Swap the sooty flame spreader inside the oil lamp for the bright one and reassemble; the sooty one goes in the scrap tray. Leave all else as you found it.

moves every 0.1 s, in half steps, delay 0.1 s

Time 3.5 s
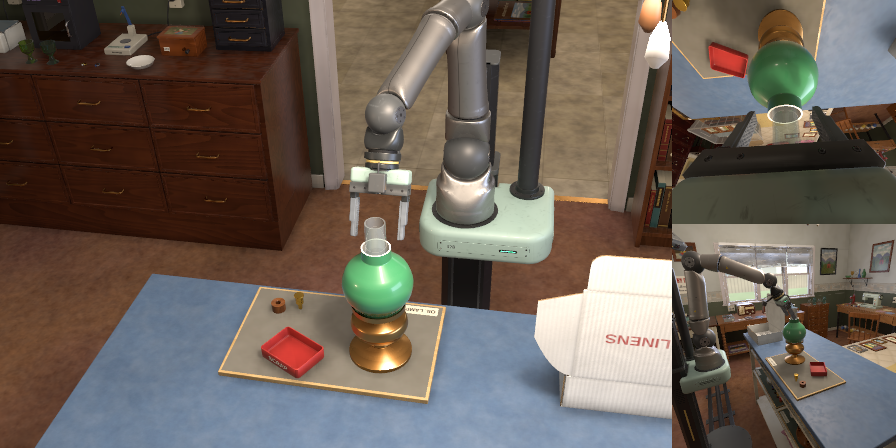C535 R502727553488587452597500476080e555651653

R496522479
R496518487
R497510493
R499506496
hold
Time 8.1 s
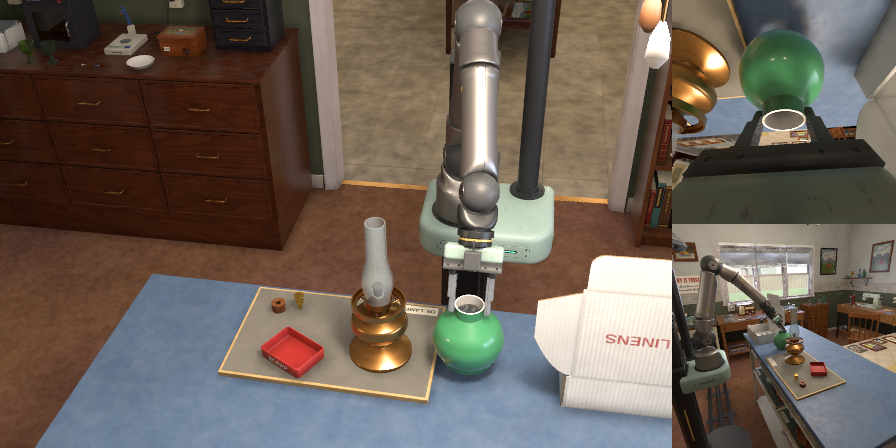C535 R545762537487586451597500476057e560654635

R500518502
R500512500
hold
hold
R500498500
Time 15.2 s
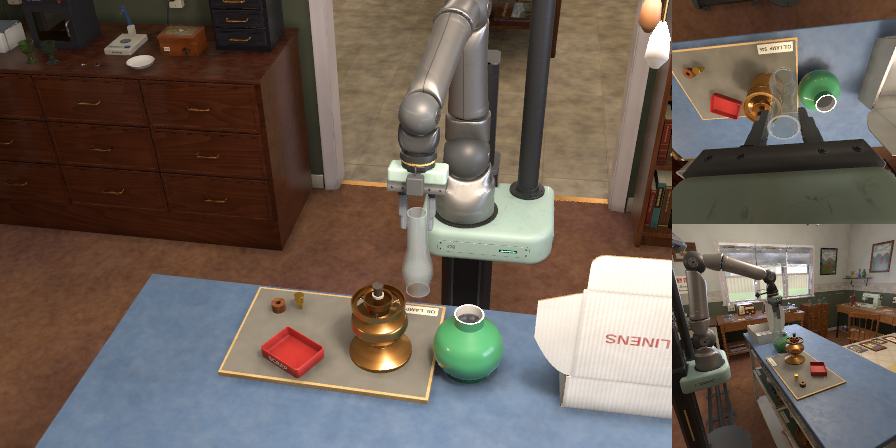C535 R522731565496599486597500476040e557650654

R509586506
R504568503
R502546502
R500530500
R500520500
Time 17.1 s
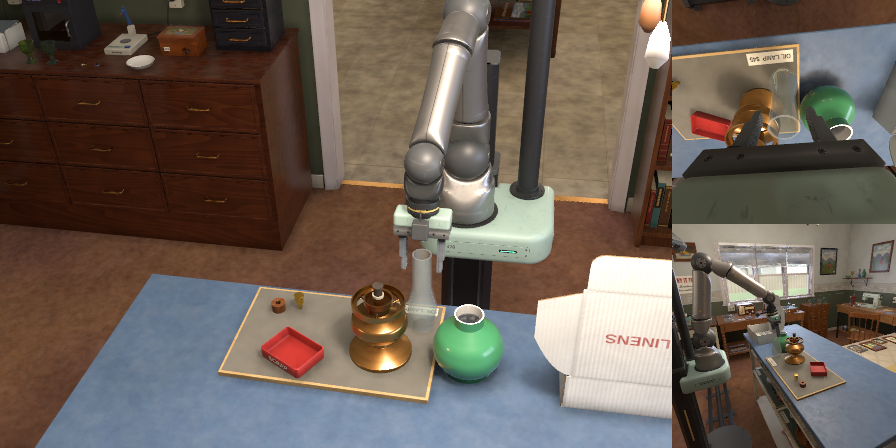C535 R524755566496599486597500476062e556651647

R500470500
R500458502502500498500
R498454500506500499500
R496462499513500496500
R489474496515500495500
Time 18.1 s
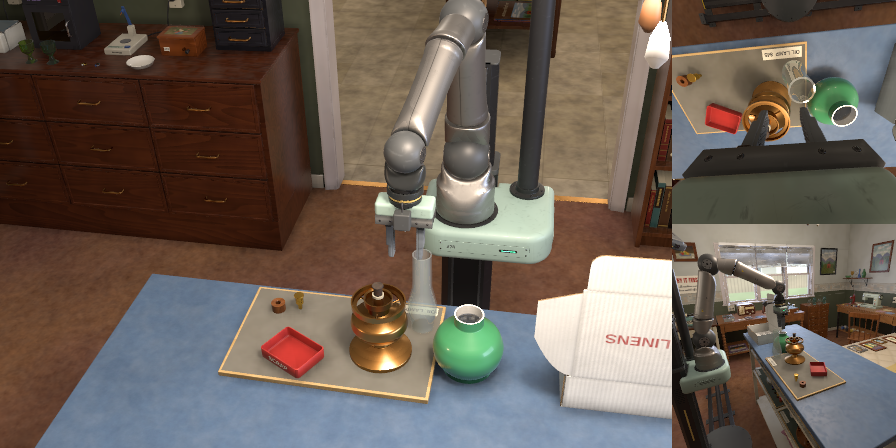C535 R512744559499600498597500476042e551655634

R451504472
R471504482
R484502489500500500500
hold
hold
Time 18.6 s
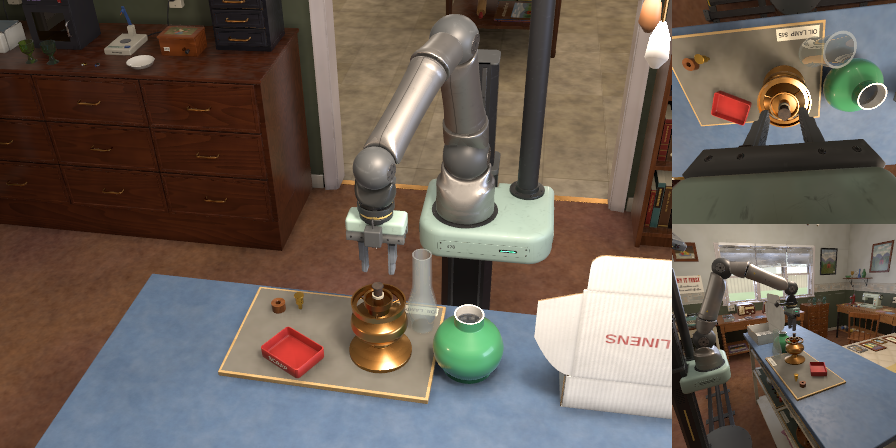C535 R502744553500600500597500476042e547658627

hold
hold
hold
R499508496
R498518491
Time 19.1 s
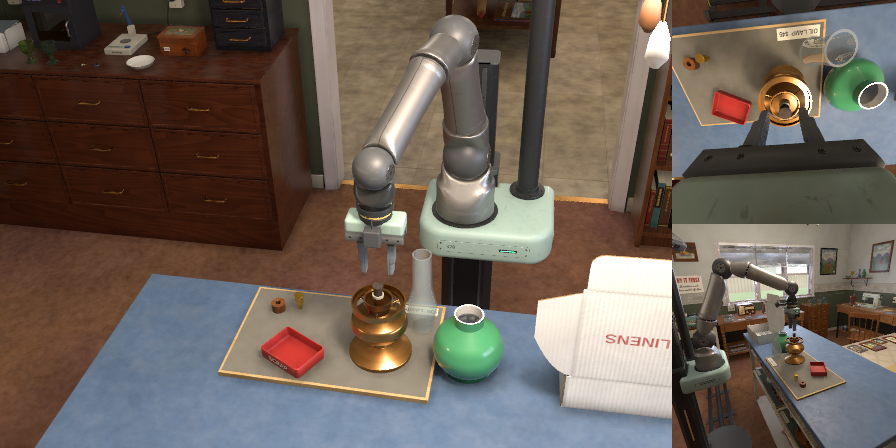C535 R502745553500600500597500476042e547658627

R496528487
R496534487
R498534489
R499530494
R500522498
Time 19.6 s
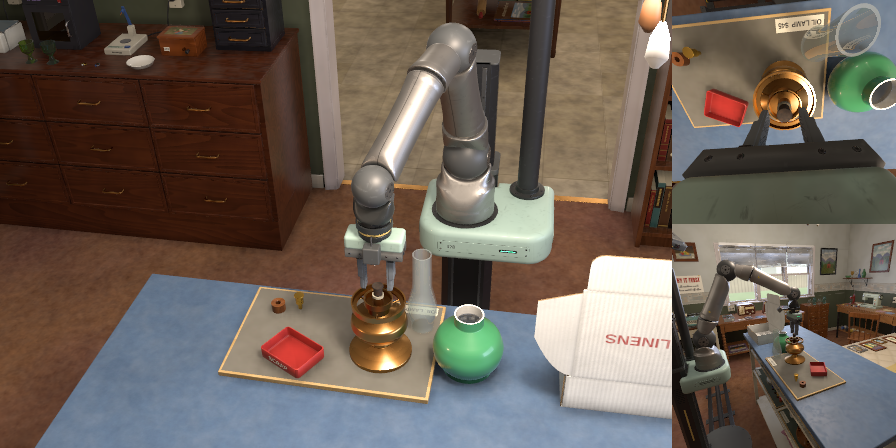C535 R501754550500600500597500476042e545661622

R500514500
hold
R500502500
hold
hold
R500500500500500500460
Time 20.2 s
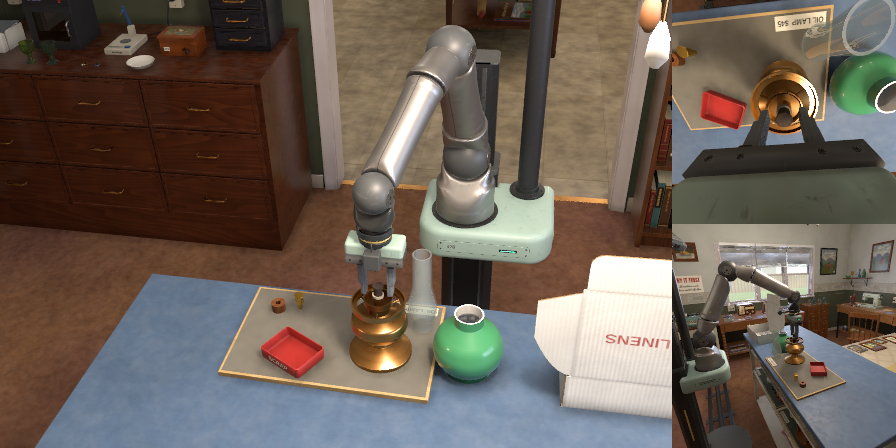C535 R501756550500600500597500476042e545661621

R500500500500500500460
R500500500500500500467
hold
R500498500
R500490500
R500480500
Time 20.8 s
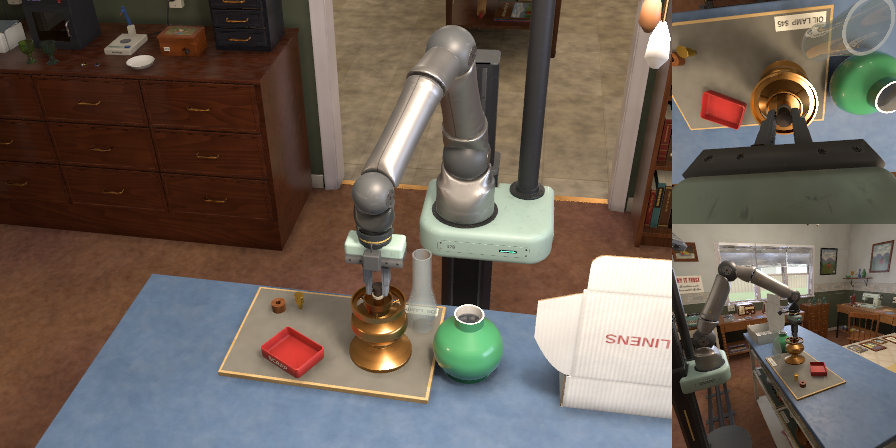C535 R501755550500600500597500476021e545661621

R500468500
R498462500
R488452500
R473454501
R449480500
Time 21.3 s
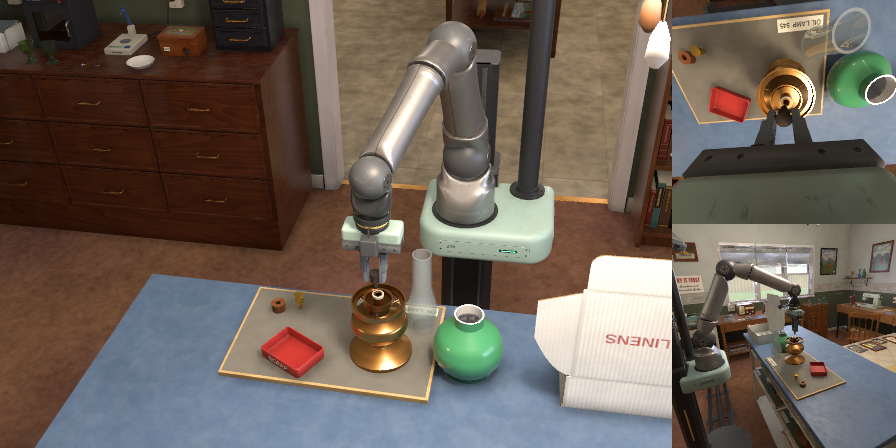C535 R498745550500600499597500476021e545660623

R427508500
R414530499
R413544499
R419558498
R429570498500500502500
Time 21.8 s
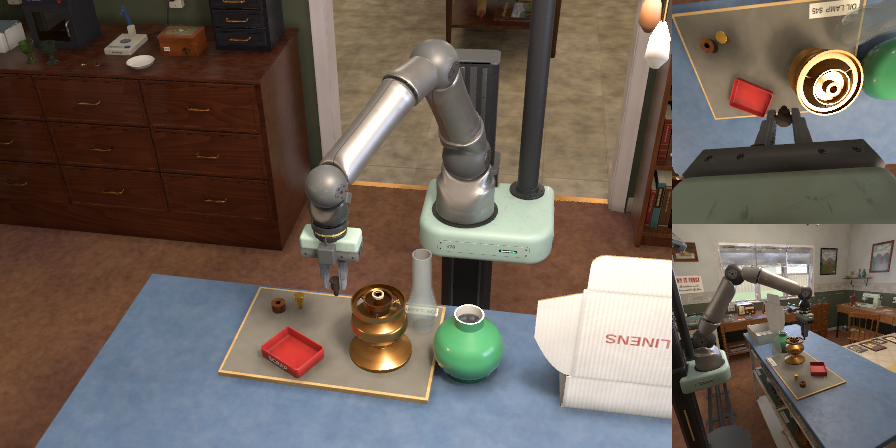C535 R476753549501600500597500476021e533668614

R433576499
R435576499
R437578498
R443578499
R457576500
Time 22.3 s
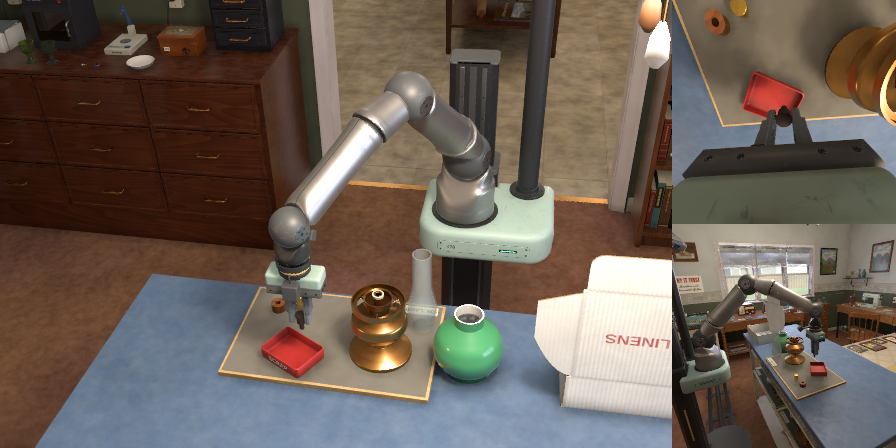C535 R458775549500600500597500476021e519681605

R476568499
R490550498
R498534500
R500522502
R500516500
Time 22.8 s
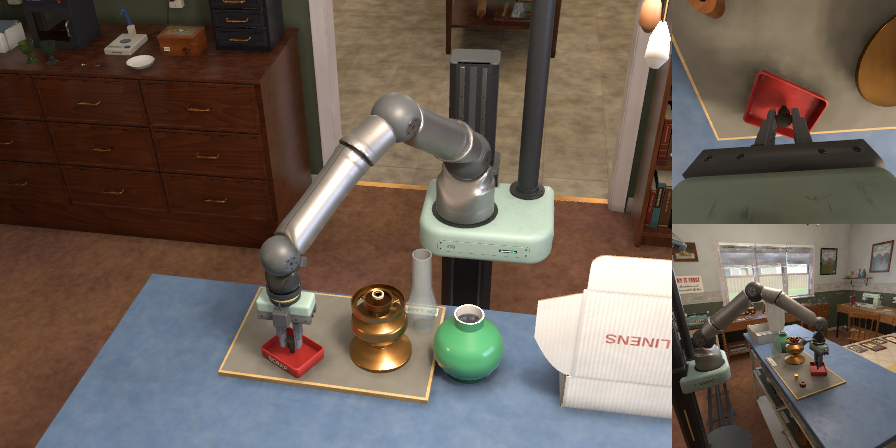C535 R455788549500600500597500476021e515687602

hold
hold
R500500500500500500521
hold
hold
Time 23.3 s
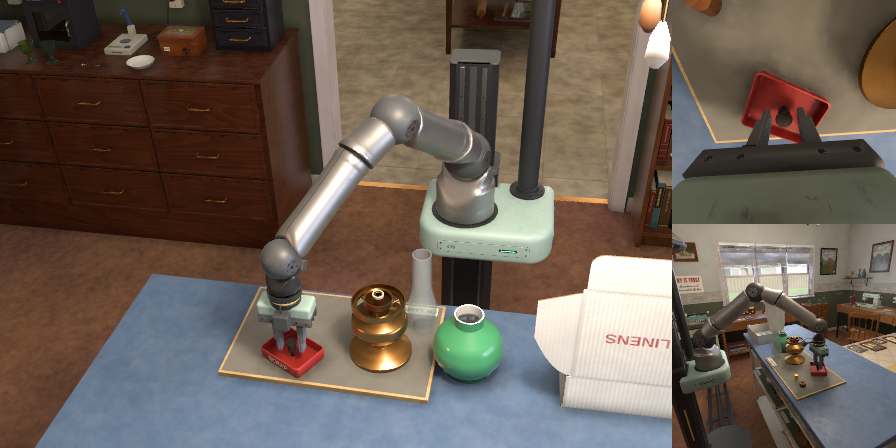C535 R455789549500600500597500476042e515687602

hold
R500498502
R502494511
R505486524
R511476547
R515468568
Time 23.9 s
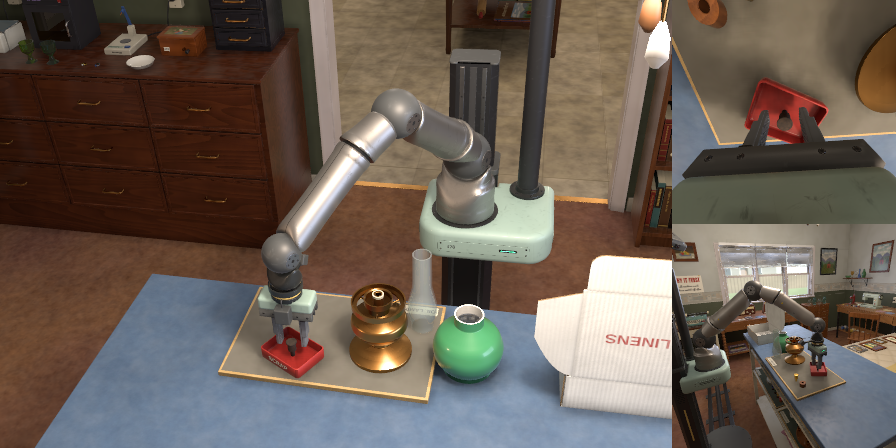C535 R456786554499600500597500476042e516682606

R511472588
R507480597
R503486598
R503488595
R503492578
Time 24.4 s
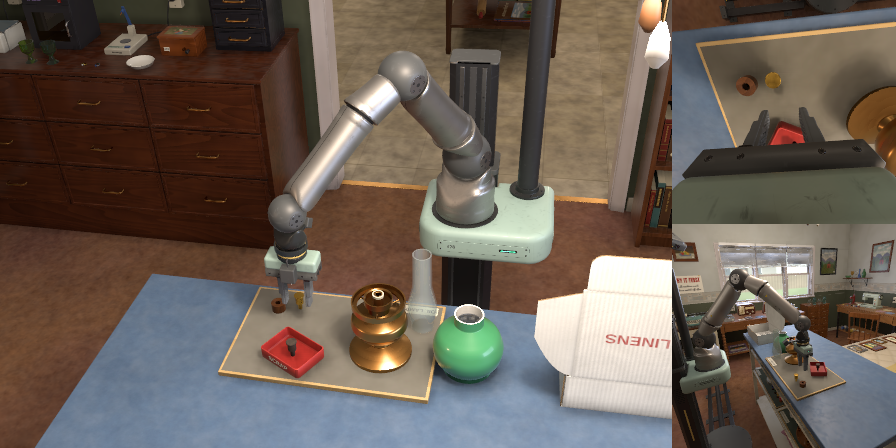C535 R458781578499600499597500476042e520671618

R501494557
R499496535
R500496520
R500498510
hold
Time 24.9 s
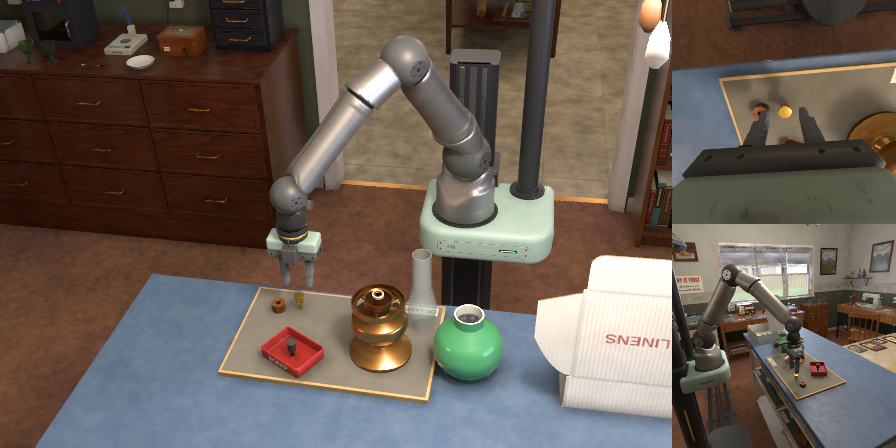C535 R458779590500600500597500476042e522666626

hold
hold
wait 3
R499508496
R500516492
R498526487
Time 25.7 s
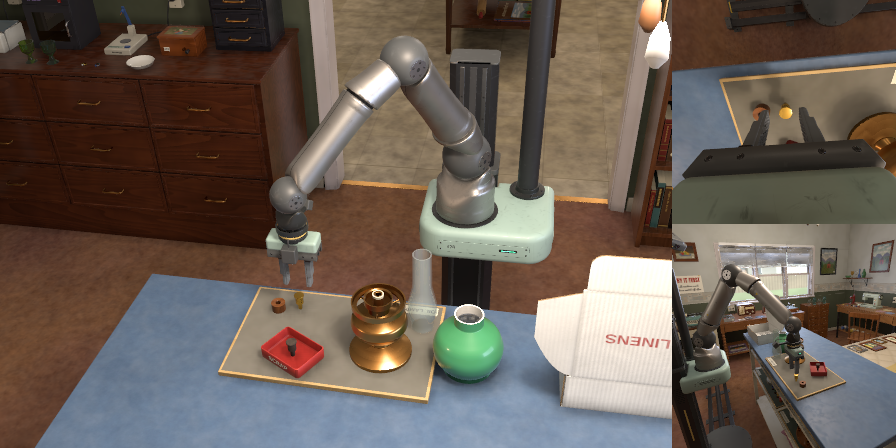C535 R458780590500600500597500476042e521667625

R498532487
R498534489
R499530494
R500522498
R500512500
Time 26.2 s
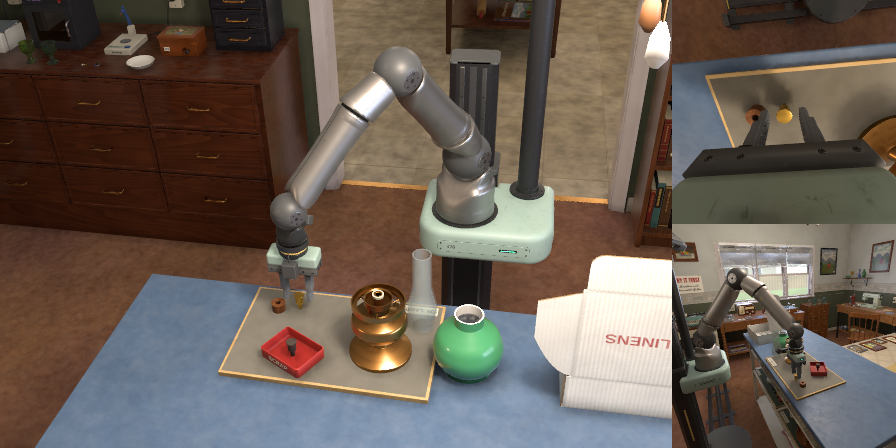C535 R457788587500600500597500476042e517671621

R502506500
hold
R500500500
hold
R500500500500500500460
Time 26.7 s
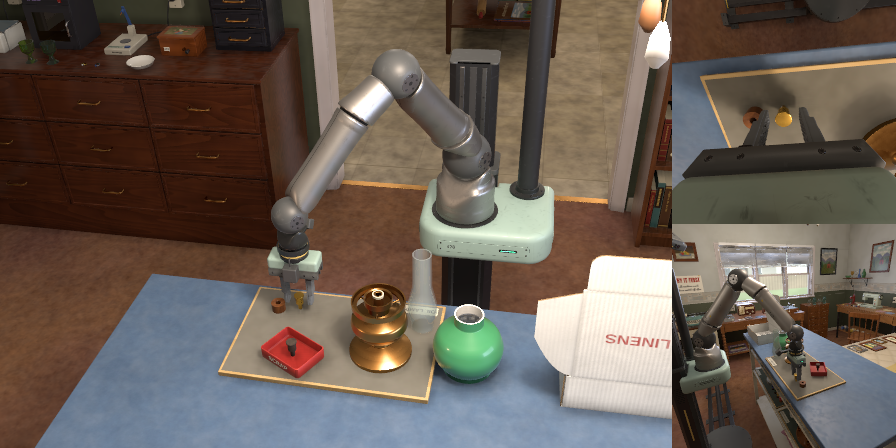C535 R458790587500600500597500476042e517671621

R500500500500500500460
R500500500500500500473
hold
R500498500
R500486500
R502470498
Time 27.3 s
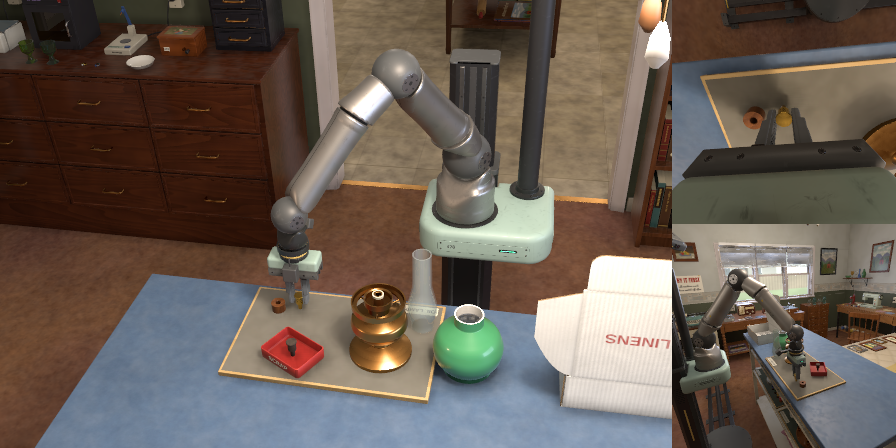C535 R458789587500600500597500476021e517671621

R510446492
R522426480
R542422466
R555426452
R562432445
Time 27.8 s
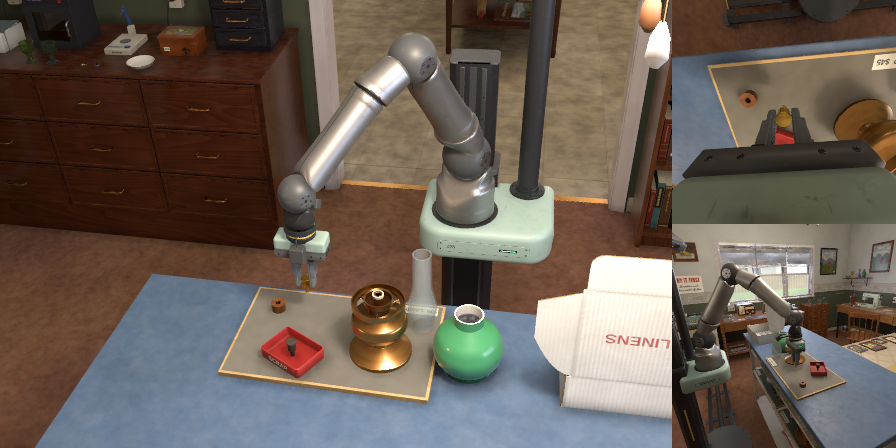C535 R466770579499600500597501476021e528664625

R564436444
R566436444
R566436444
R564438444
R567444442
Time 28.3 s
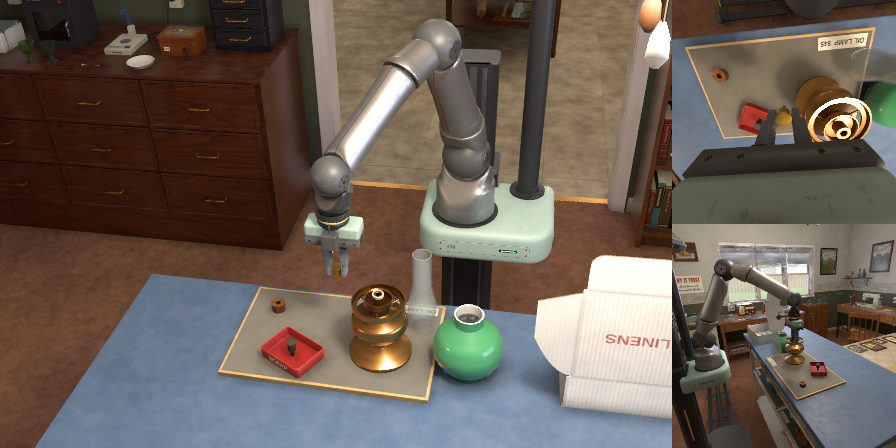C535 R483754566499600500597501476021e538660627

R570458439
R569474440
R552494453
R535508470
R517514485
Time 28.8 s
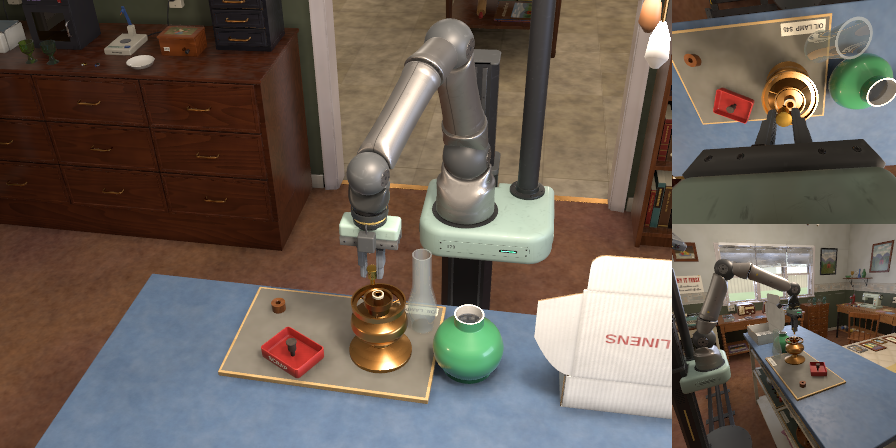C535 R500746551499600500597501476021e544659625

R505514495
R500510500
hold
hold
hold
hold
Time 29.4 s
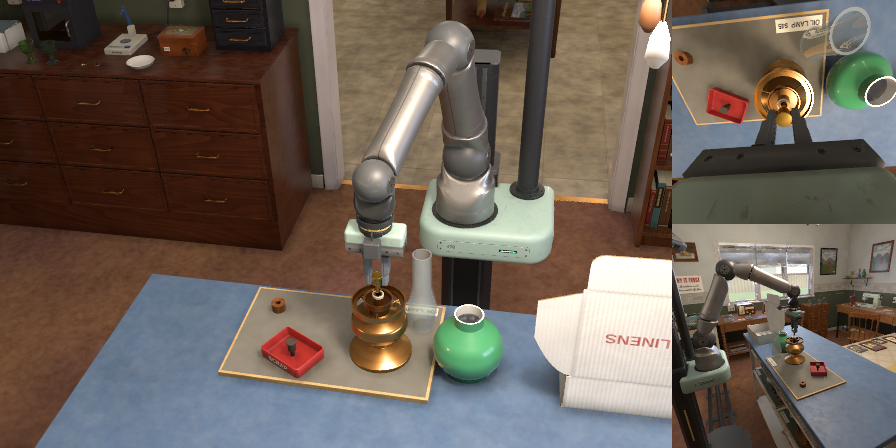C535 R501749550500600500597500476021e544660624

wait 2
R500508500
R500516500
R498522500
R498524500
R500522500
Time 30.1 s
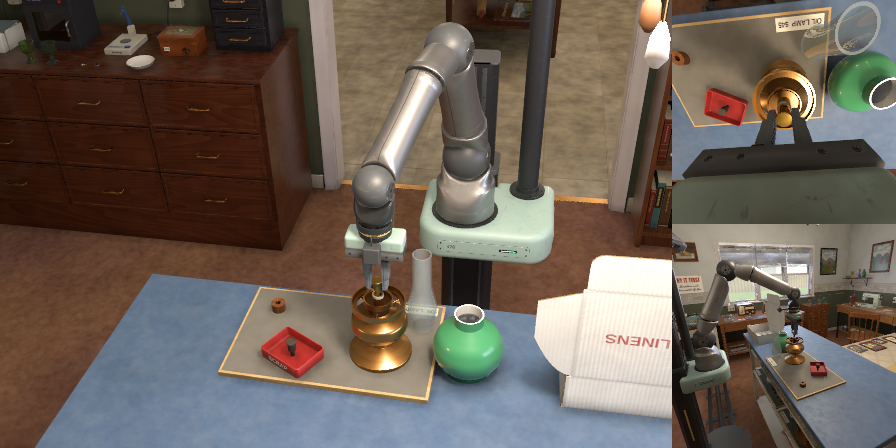C535 R501753550500600500597500476021e544660622

R500520500
R500516500
R500514500
hold
hold
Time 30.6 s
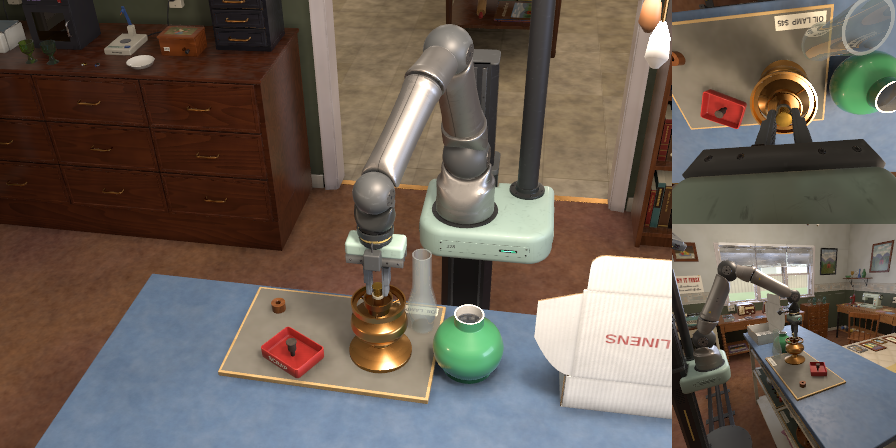C535 R501755550500600500597500476021e543661622

R498506500
R498504500
R500502500
hold
hold
R498502500500500500521
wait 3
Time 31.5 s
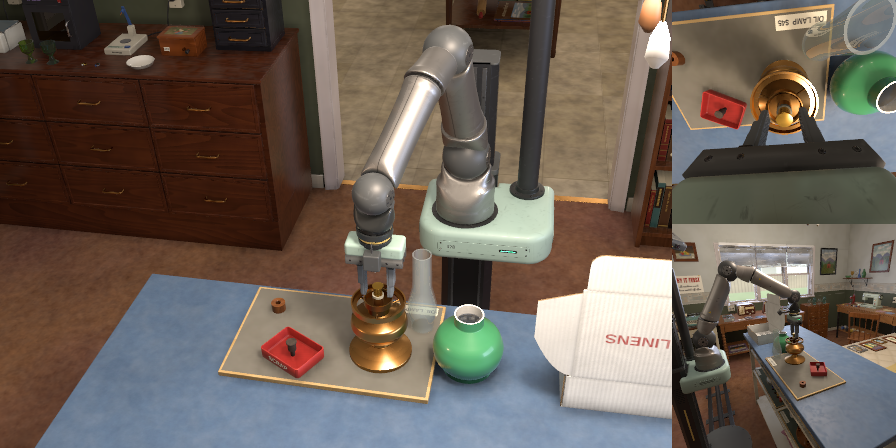C535 R501756550500600500597500476042e543661622

R502494502
R503482507
R505464513
R512446523
R528446534498500502500
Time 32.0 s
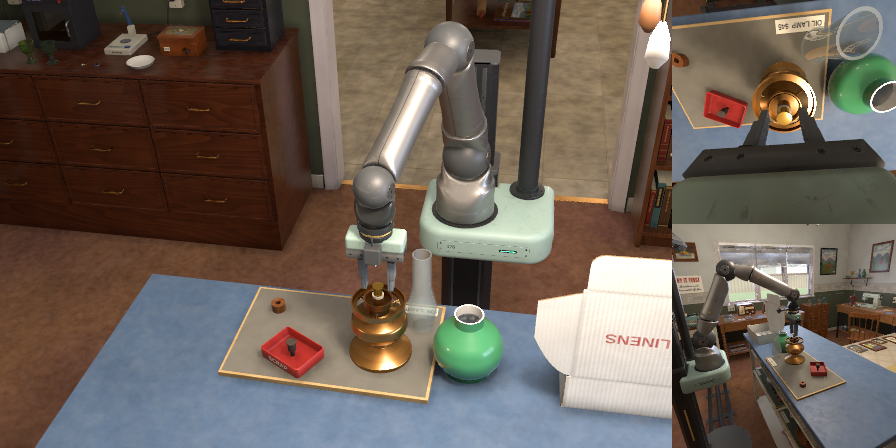C535 R502750552500600500597500476042e545658627

R550464545493500503500
R567482552489500502520
R574492556487500502500
R569496553489500502500
R557498542491500502500
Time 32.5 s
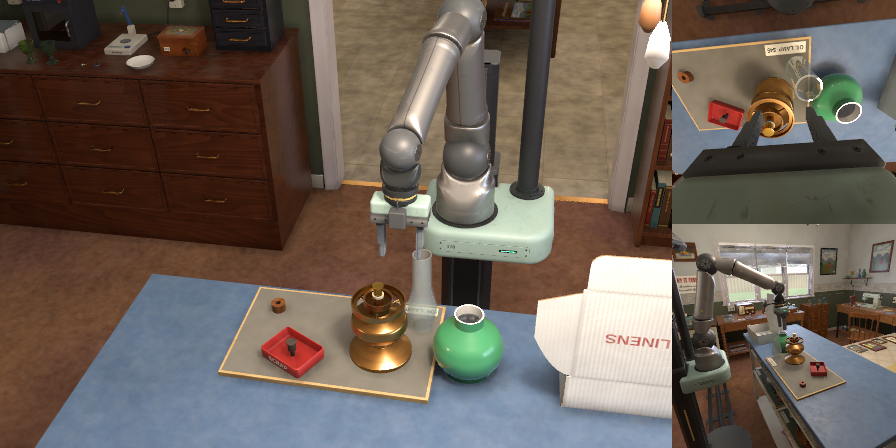C535 R518743566497600491597500476062e556651650

R539498528494500501500
R523498517
R511500508500500500500
hold
hold
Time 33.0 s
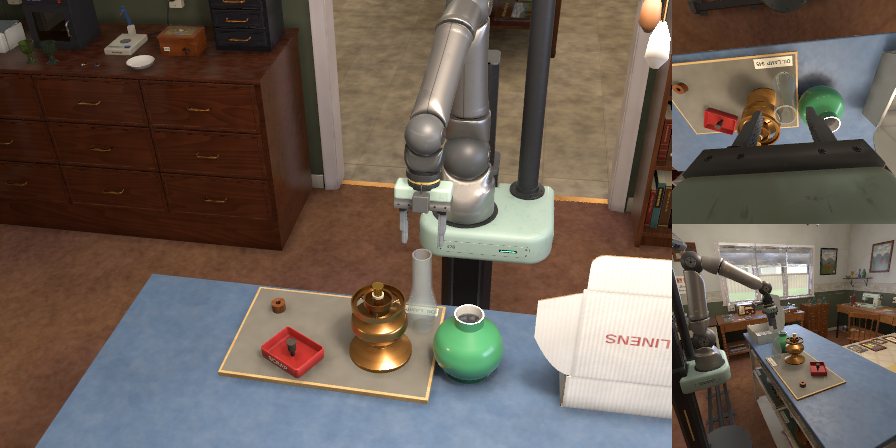C535 R526742571496599487597500476062e559650657

R500500500500500500500
hold
R500500500
hold
hold
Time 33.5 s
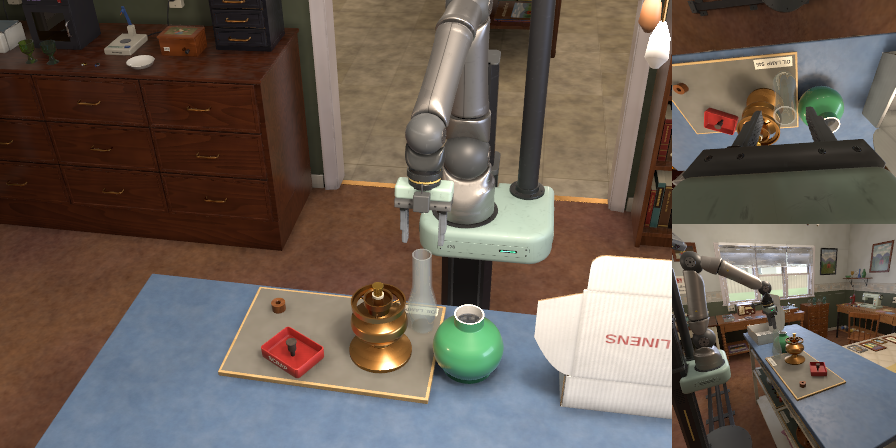C535 R526742572496599487597500476062e559650658

hold
R499510494
R496520487
R496532481
R494540478
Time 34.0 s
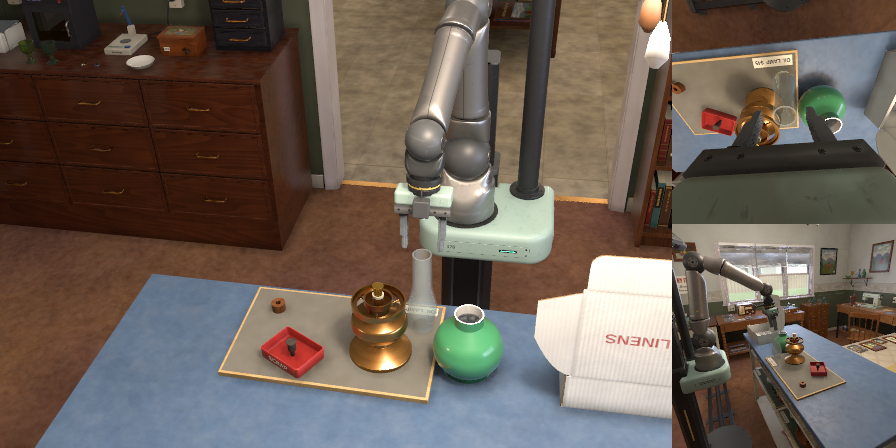C535 R525745569496599487597500476062e558650655

R497542485
R498536491
R499524496
R500516498
hold
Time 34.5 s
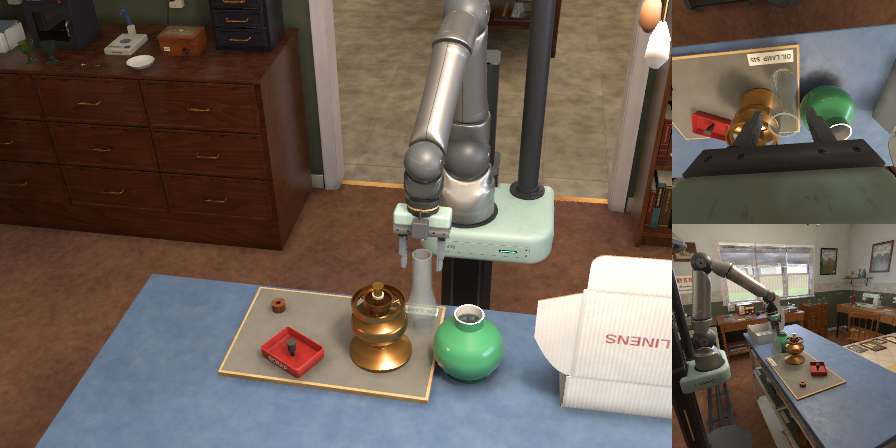C535 R524755566496599487597500476062e555651647

R500502500
hold
hold
R500500500500500500470
hold
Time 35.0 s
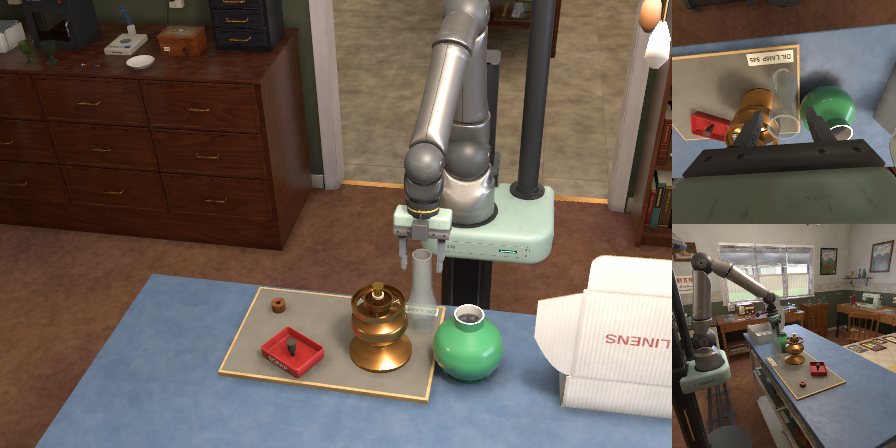C535 R524755566496599487597500476062e555651647

hold
hold
R500498500
R500488500
R500474500498500500490
R500450502
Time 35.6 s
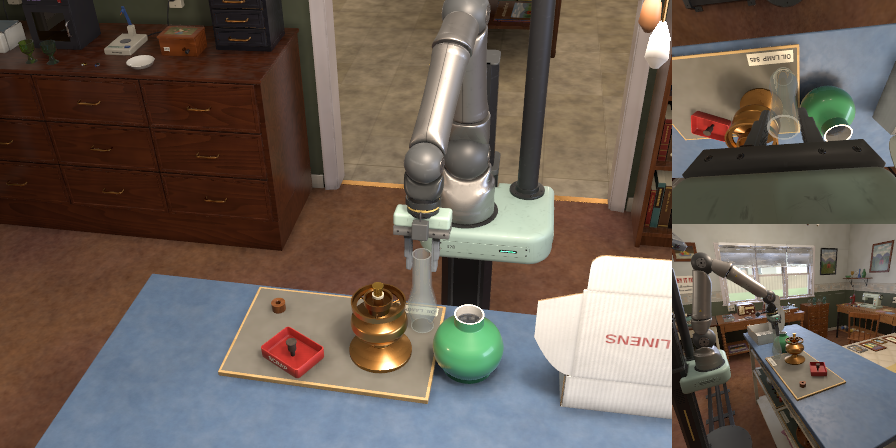C535 R524754566496599487597500476040e556651647

R500428500500500500500
R500414500
R500406500
R496402497
R491404492
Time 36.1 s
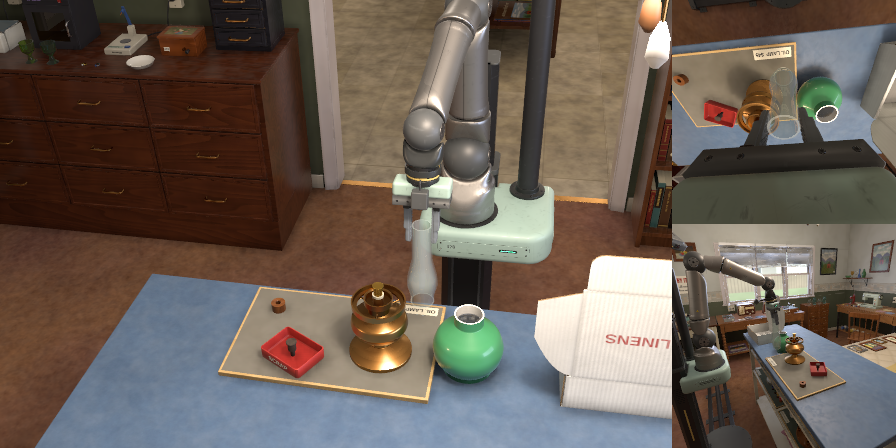C535 R524731566496599486597500476040e558650656

R480408486
R471412482
R459424471
R447442461
R436468452
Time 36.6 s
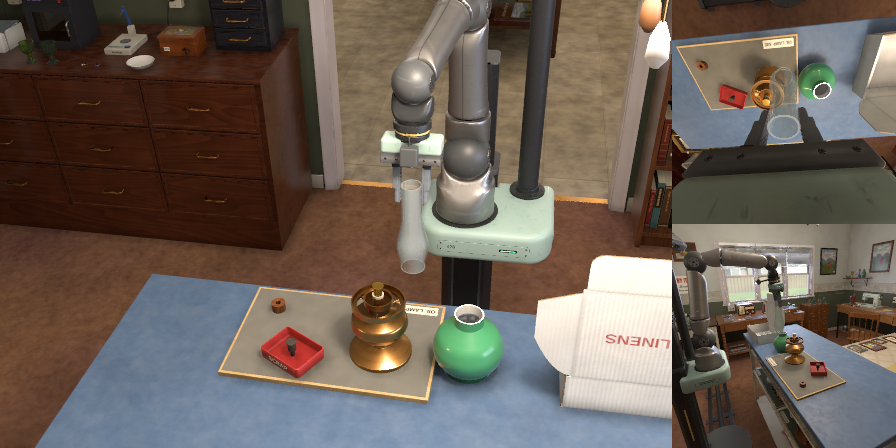C535 R516708561497599486597500476040e555651649

R431490449
R441514458
R457532469
R477542483
R491542494
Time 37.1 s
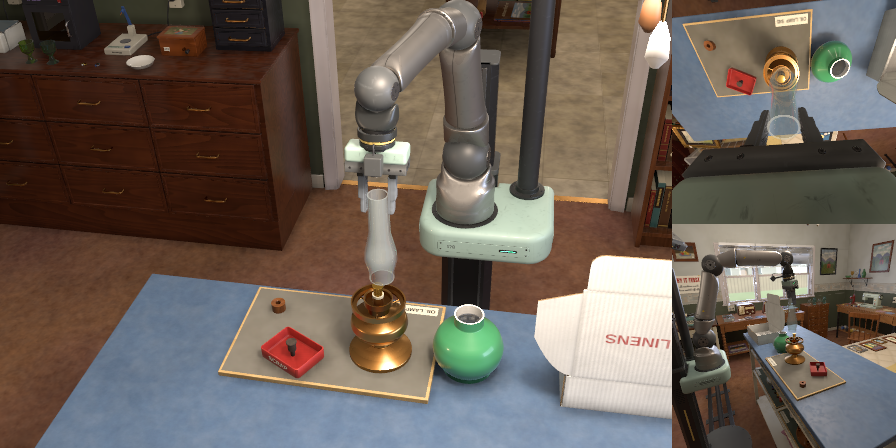C535 R502708550497599487597500476040e549654637

R498532500
R500518500
R502508500
hold
hold
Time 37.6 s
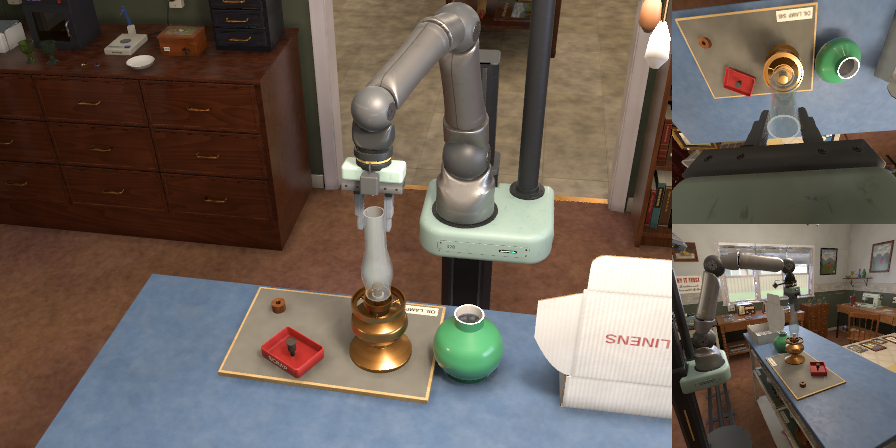C535 R501716549496599486597500476040e549655636

hold
hold
R498510500
R498522500
R500526500
R500524500
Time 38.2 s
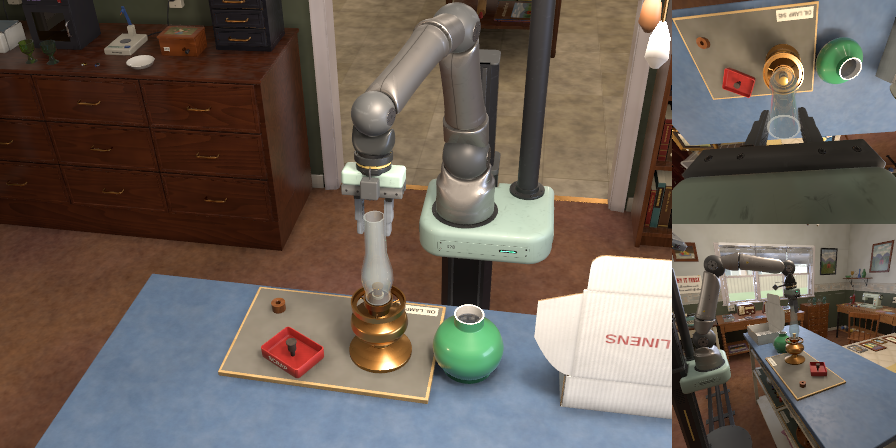C535 R501720549496599486597500476040e549655635

R500522500
R500520500
hold
hold
R500506500
R500504500
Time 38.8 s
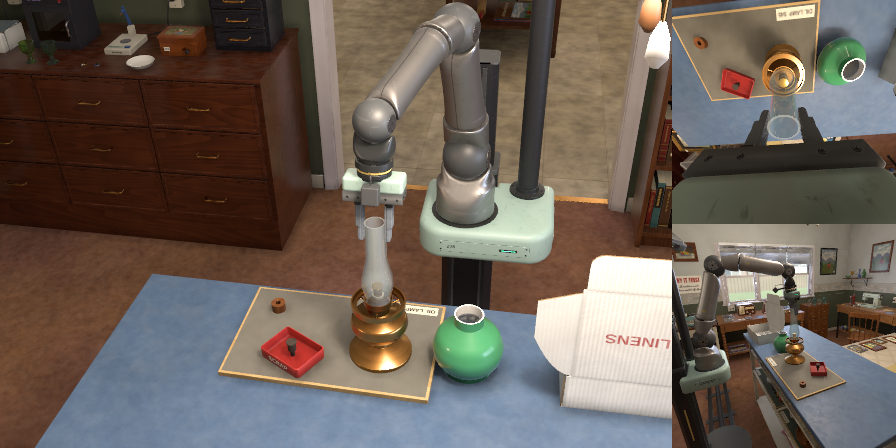C535 R501722549496599486597500476040e549655635

R500502500
hold
hold
R500502500500500500522
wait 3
R503500507
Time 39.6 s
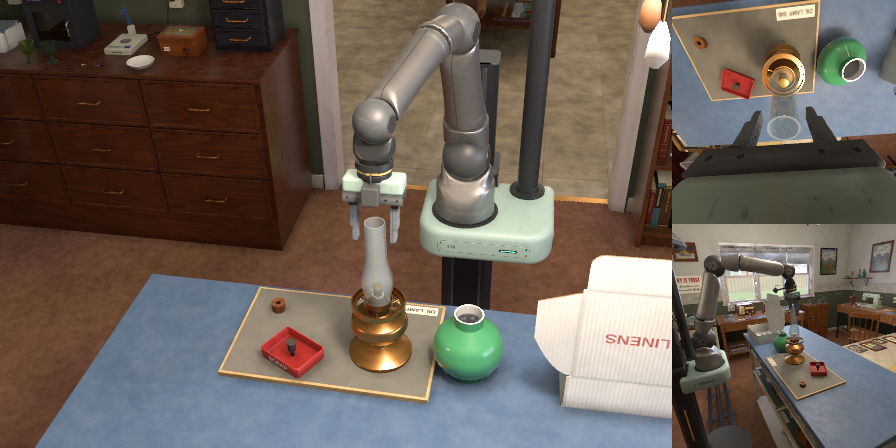C535 R501722549496599486597500476062e549655635

R504498519
R510494541
R518490563
R530496565
R540506545496500501500
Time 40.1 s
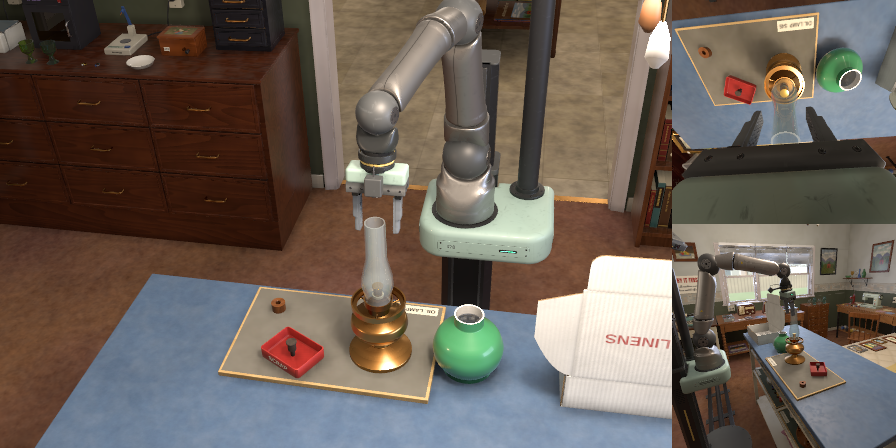C535 R504721560496599486597500476062e553652647

R556522515491500502518
R573536490489500502500
R585544472487500504500
R588548467485500503500
R590548469483500503500
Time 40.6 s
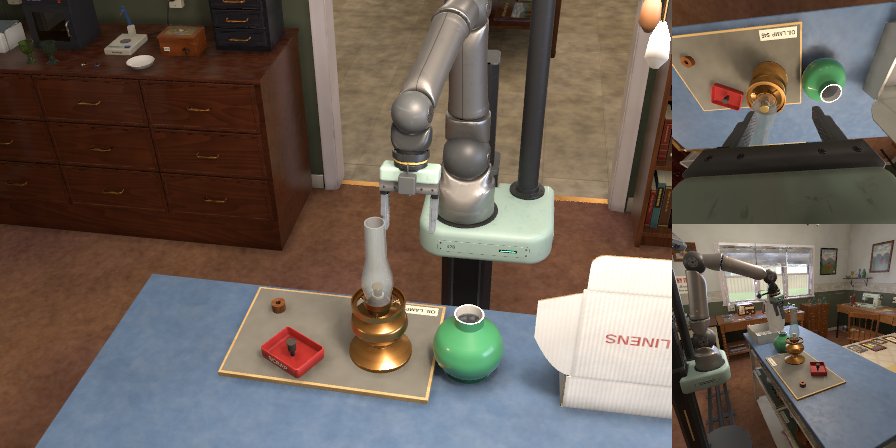C535 R520728561494597478597501476080e558650655

R590548467483500505500
R584556470483500505500
R573566472479500504500
R551568478479500504500
R529562487483500505500
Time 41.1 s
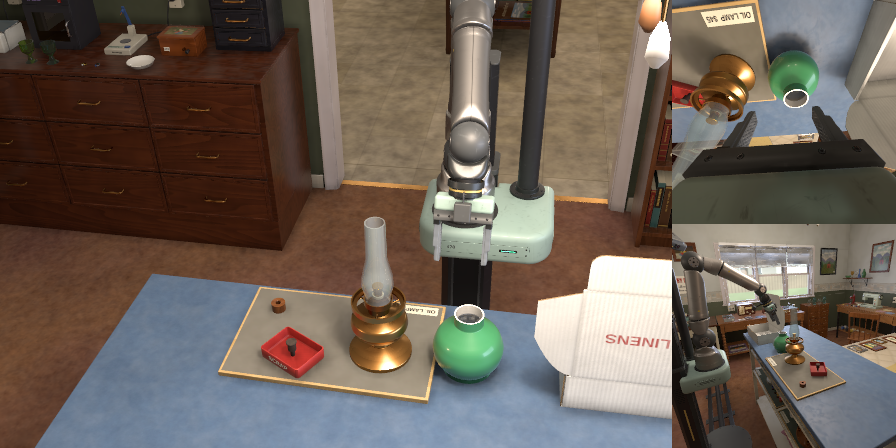C535 R545746552489591459597500475080e560650655

R511548494487500504500
R505530497492498500500
R502514498496498501500
hold
R500502502
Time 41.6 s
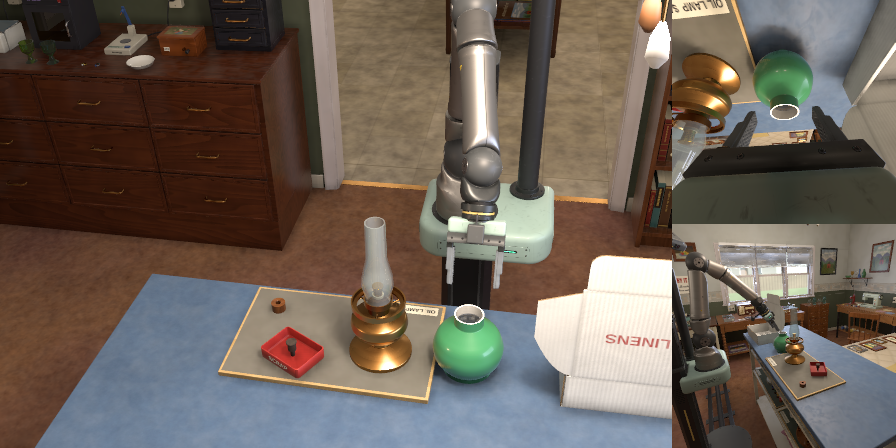C535 R548755550488586451597500476080e560651652

hold
hold
hold
R496508487
R491518474
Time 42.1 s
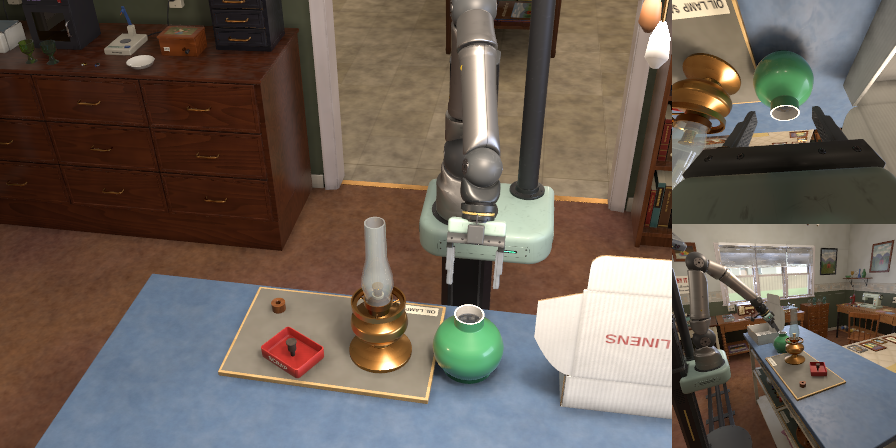C535 R548756550488586451597500476080e560651650

R487532461
R487538453
R488538457
R490530469
R494522480
